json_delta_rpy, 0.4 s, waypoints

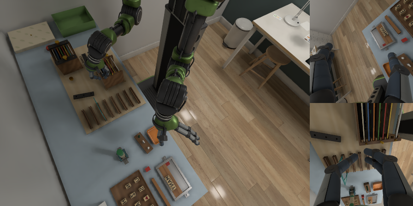R 439 11 173, -10 -1 -100, -99 3 10, 13, tips 0 -16 146, 12 14 147, -12 15 146. L 336 536 319, -18 68 -71, 67 -45 -59, 126, tips 0 75 145, 12 -74 147, -12 -74 147. Base. Camera 520 545 917, -30 -30 -91, -83 55 9

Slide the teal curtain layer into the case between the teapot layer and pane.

{"right": {"position": {"x": 93.1, "y": 119.4, "z": -21.3}, "rotation": {"roll": 0.5, "pitch": -0.8, "yaw": 0.1}, "thumb": {"thumb_x": 0.0, "thumb_y": 0.0, "thumb_z": 0.3}, "index": {"index_x": 0.0, "index_y": 0.2, "index_z": 0.0}, "middle": {"middle_x": 0.0, "middle_y": 0.1, "middle_z": 0.0}}, "left": {"position": {"x": -0.5, "y": 0.1, "z": 0.0}, "rotation": {"roll": -0.1, "pitch": 0.0, "yaw": 0.0}}, "base": {"forward": -0.1, "left": -0.1, "turn_left": 0.0}}
